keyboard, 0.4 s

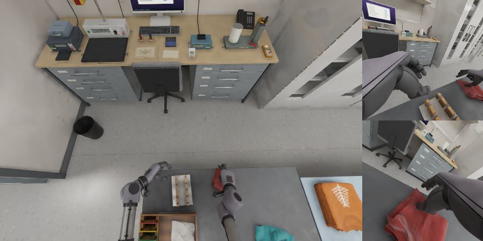R 252 958 49, 1 99 10, 13 -10 99, 51, tips 17 37 124, 26 102 126, 5 104 125, -11 40 66, -27 38 60. L -67 829 57, 75 66 -4, -14 9 -99, 29, tips 15 -25 124, 22 -69 125, 5 -68 125, -11 -40 66, -27 -38 60. Base. Camera 1776, 0 91 41, 100 0 0

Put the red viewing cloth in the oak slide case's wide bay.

R> d4 r1 w4 k1 e1 L> x1
